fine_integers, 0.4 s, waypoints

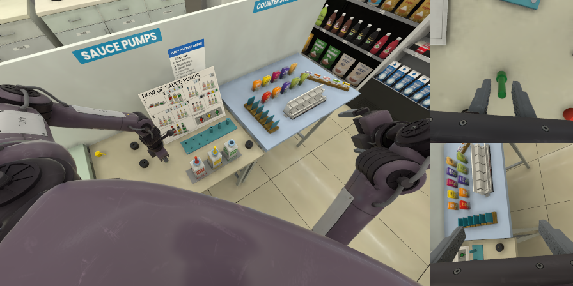R 493 -289 1192, 64 0 -77, -58 -65 -49, 110. L 363 384 830, 0 0 -100, -54 -84 0, 31. Base. Camera 118 22 1580, 48 15 -87, 31 -95 0
49338,-28859,119182,-24644,11284,-8978,11000,36282,38433,83040,30128,-8766,-29,3071,0,0,0

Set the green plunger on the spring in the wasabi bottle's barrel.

49348,-28864,119181,-24632,11284,-8973,11000,36269,38427,83039,30146,-8772,-14,0,-1,-12,-3
